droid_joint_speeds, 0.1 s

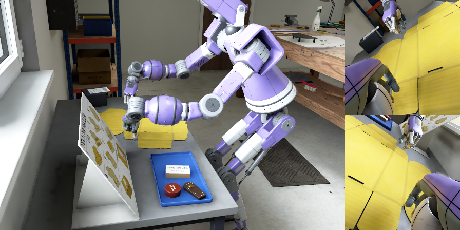R joints 65 32 -24 77 76 -75 -59, 565 -181 16, 5 11 -99, 34 93 12, 28, tips 16 17 107, 16 77 108, 6 44 75, -10 40 66. L joints 75 24 -26 59 76 -82 -73, 595 154 15, 2 -12 -99, -17 98 -12, 28, tips 16 -17 107, 16 -77 107, 6 -43 74, -10 -40 66. Torso joints 360. Base. Camera 703 1444 655, -20 -90 -39, -98 21 2

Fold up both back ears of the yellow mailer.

[-0.48, 0.21, 0.20, 0.60, -0.09, 0.25, 0.50, 0.71, 0.000, 0.000, 0.000, 0.000, 0.000, 0.000, 0.000, 0.000, 0.000, 0.000, 0.000, 0.000, 0.33, -0.20, -0.10, -0.63, 0.06, -0.19, -0.54, 0.71, 0.000, 0.000, 0.000, 0.000, 0.000, 0.000, 0.000, 0.000, 0.000, 0.000, 0.000, 0.000, 0.000, 0.000, 0.000, 0.00]
